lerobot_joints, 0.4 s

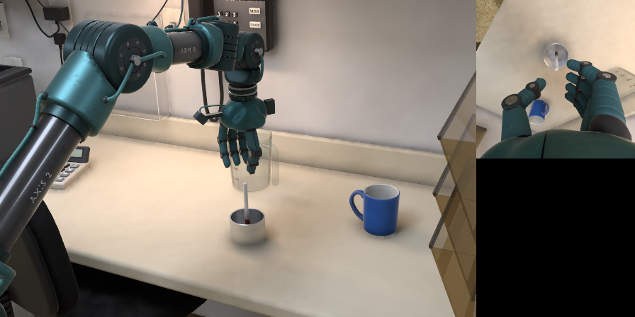R joints 8 47 61 0 72 -57, 722 -104 192, 0 0 -100, 66 76 0, 34, tips 0 -27 144, 35 25 146, 12 25 146, -12 25 146, -35 25 146. Camera -410 -696 765, 80 43 -41, 46 -89 -5
{"j1.pos": 8.4, "j2.pos": 46.6, "j3.pos": 61.5, "j4.pos": -0.2, "j5.pos": 72.1, "j6.pos": -57.3, "grip.pos": 27, "thumb_x.pos": 0.0, "thumb_y.pos": -26.7, "thumb_z.pos": 143.8, "index_x.pos": 34.5, "index_y.pos": 25.5, "index_z.pos": 146.2, "middle_x.pos": 11.5, "middle_y.pos": 25.5, "middle_z.pos": 146.2, "ring_x.pos": -11.5, "ring_y.pos": 25.5, "ring_z.pos": 146.2, "little_x.pos": -34.5, "little_y.pos": 25.5, "little_z.pos": 146.2}

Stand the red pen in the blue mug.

{"j1.pos": 8.5, "j2.pos": 47.1, "j3.pos": 61.0, "j4.pos": -0.3, "j5.pos": 71.8, "j6.pos": -56.8, "grip.pos": 29, "thumb_x.pos": 0.0, "thumb_y.pos": -28.5, "thumb_z.pos": 144.2, "index_x.pos": 34.5, "index_y.pos": 26.3, "index_z.pos": 146.3, "middle_x.pos": 11.5, "middle_y.pos": 26.3, "middle_z.pos": 146.3, "ring_x.pos": -11.5, "ring_y.pos": 26.3, "ring_z.pos": 146.3, "little_x.pos": -34.5, "little_y.pos": 26.3, "little_z.pos": 146.3}
